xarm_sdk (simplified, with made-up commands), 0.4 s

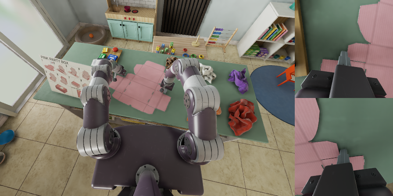R 513 -123 17, 0 0 -100, -39 -92 -1, 0. L 670 247 24, 38 -18 -91, -41 -91 1, 0. Base. Head 3 62. Camera 8 4 839, 47 2 -88, 5 -100 0
right.set_servo_cartesian([513.3, -123.0, 17.4, -179.7, -0.1, -23.2])
right.set_gripper_position(0)
left.set_servo_cartesian([670.1, 247.4, 24.4, 179.5, -24.7, -23.8])
left.set_gripper_position(0)
base.move(0.0, 0.0, 0.0)
head.move(2.9, 62.0)

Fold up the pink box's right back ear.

right.set_servo_cartesian([513.8, -121.4, 7.6, -179.6, -0.2, -23.2])
left.set_servo_cartesian([668.3, 246.7, 14.2, 180.0, -24.5, -24.0])
left.set_gripper_position(4)
base.move(-0.1, -0.1, 0.0)
